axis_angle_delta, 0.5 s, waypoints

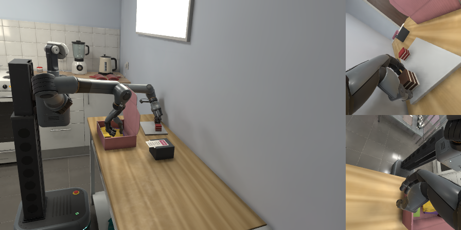R 359 -378 945, 37 -7 -93, -83 42 -36, 26, tips 17 25 123, 25 68 124, 6 68 124, -15 69 121. L 739 48 846, 27 -23 -93, 12 97 -20, 57, tips 16 -10 124, 27 -83 124, 6 -83 125, -13 -40 67. Base. Camera 137 -1598 1478, 38 87 -32, 92 -37 9

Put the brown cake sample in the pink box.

right position: 0.0 0.0 0.0; gripper: 2.6; thumb: 0.0 0.0 0.0; index: 0.0 0.0 0.0; middle: 0.0 -0.1 0.0; ring: 0.0 0.0 0.0
left position: 0.0 0.0 -0.7; rotation: 0.01 -0.11 0.99 0.5; gripper: 5.6; thumb: 0.0 -0.2 0.0; index: -0.1 0.2 0.0; middle: 0.0 0.3 0.0; ring: 0.0 0.0 -0.1
base: 0.0 0.0 -0.1
